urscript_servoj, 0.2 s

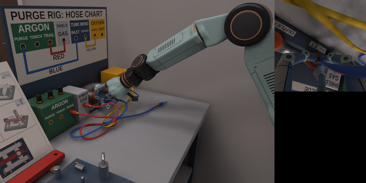R joints 5 13 99 54 11 -149, 662 -19 58, 75 8 -65, -11 99 0, 5, tips 0 -16 134, 4 5 132, -5 8 132. Torso joints 82. Base. Camera 142 628 419, 44 -82 -36, -88 -48 2
servoj([0.0876, 0.2254, 1.7194, 0.9364, 0.1998, -2.6075])
rq_move(246)
set_thumb([0.000, -0.016, 0.134])
set_index([0.004, 0.005, 0.132])
set_middle([-0.005, 0.008, 0.132])
set_torso([0.082])
set_base([0.000, 0.000, 0.0000])

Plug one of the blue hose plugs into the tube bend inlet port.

servoj([0.0834, 0.2516, 1.6758, 0.9016, 0.2031, -2.5766])
rq_move(223)
set_thumb([0.000, 0.008, 0.114])
set_index([-0.021, -0.012, 0.103])
set_middle([0.016, -0.010, 0.105])
